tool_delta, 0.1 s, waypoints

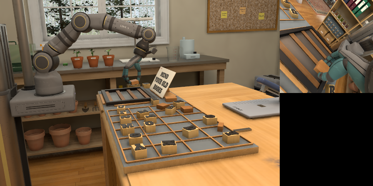R -37 218 1163, 11 99 3, -95 11 -28, 30, tips 13 18 104, 18 60 105, 3 61 105. Base. Camera 297, -1 23 97, 100 4 0

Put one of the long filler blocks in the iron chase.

R490499508501500504485t501513497i500491498m500496499 B500500500
